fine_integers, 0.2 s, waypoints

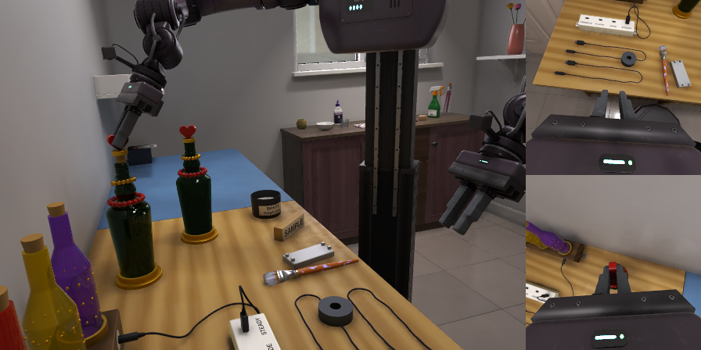R 562 -403 303, 51 -25 -82, -44 -90 0, 11. L 429 201 164, 46 -44 -77, -70 -72 0, 20. Base. Camera 1090 211 429, -84 -46 -27, -47 88 -6
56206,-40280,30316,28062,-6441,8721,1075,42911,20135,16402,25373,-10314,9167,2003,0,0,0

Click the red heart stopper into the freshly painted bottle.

56170,-40327,29737,28057,-6442,8728,0,42904,20114,16391,25367,-10314,9178,2003,14,9,3
